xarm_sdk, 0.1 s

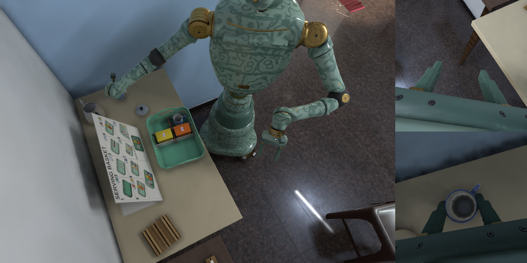R 146 -729 58, -49 -29 -82, -51 86 1, 54. L 482 149 177, 63 -10 -77, -15 -99 1, 68. Base. Camera 947 -126 1310, -44 -6 -90, -14 99 0
right.set_servo_cartesian([146.1, -728.6, 57.9, 179.6, -34.5, -148.9])
right.set_gripper_position(417)
left.set_servo_cartesian([481.6, 148.8, 176.8, 179.4, -40.0, -8.1])
left.set_gripper_position(527)
base.move(0.0, 0.0, 0.0)

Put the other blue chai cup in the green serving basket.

right.set_servo_cartesian([147.1, -727.0, 75.5, 179.2, -34.1, -148.2])
right.set_gripper_position(363)
base.move(0.0, -0.1, 0.0)
